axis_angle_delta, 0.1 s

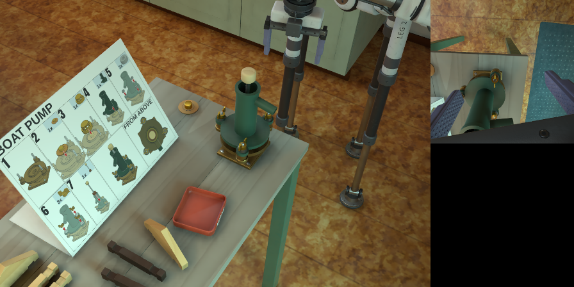R 544 -112 1010, 0 0 -100, 0 100 0, 110. Camera 1557 1 1787, -65 -19 -74, -29 96 0

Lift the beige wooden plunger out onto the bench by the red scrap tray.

position: 0.0 0.0 2.2
